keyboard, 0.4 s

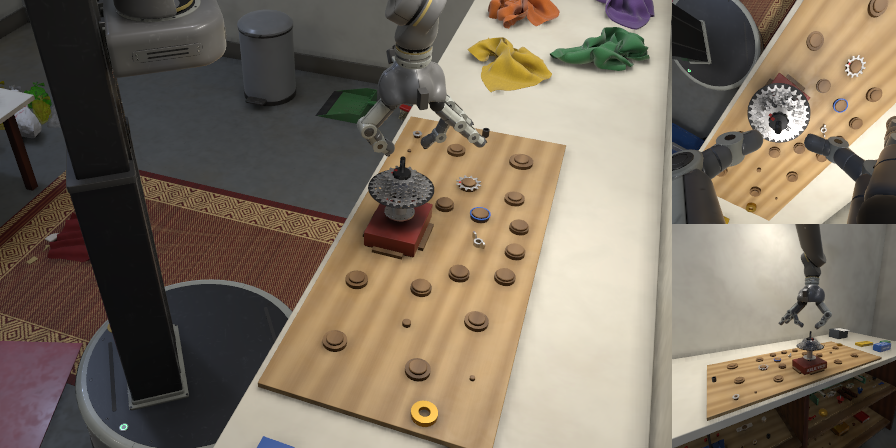R 124 716 1083, 1 100 4, 97 -2 24, 49, tips 0 -37 160, 30 124 157, 0 35 161, -30 125 157. Base. Camera 924, 0 64 77, 100 1 0

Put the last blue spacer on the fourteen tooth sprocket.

> d58 r10 w15 k1 e4 x6 thumb 0 2 -1 middle 0 -2 0
